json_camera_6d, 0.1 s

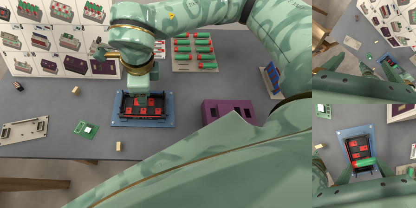R -39 -38 445, 0 41 91, -2 -91 41, 69. L -360 -132 244, 0 47 88, 88 -42 23, 110. Base. Head -29 62. Camera 472, 0 -47 -88
{"right": {"position": [-0.039, -0.038, 0.445], "rotation": [-1.000, 0.022, -0.009, -0.024, -0.914, 0.406], "gripper": 0.069}, "left": {"position": [-0.360, -0.132, 0.244], "rotation": [-0.481, -0.774, 0.412, 0.876, -0.425, 0.226], "gripper": 0.110}, "base": [0.000, 0.000, 0.000], "head": [-0.501, 1.083]}

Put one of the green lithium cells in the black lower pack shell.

{"right": {"position": [-0.041, -0.021, 0.458], "rotation": [-1.000, -0.014, 0.004, 0.014, -0.912, 0.411], "gripper": 0.060}, "left": {"position": [-0.360, -0.132, 0.244], "rotation": [-0.481, -0.774, 0.411, 0.877, -0.425, 0.226], "gripper": 0.110}, "base": [0.000, 0.000, 0.001], "head": [-0.501, 1.082]}
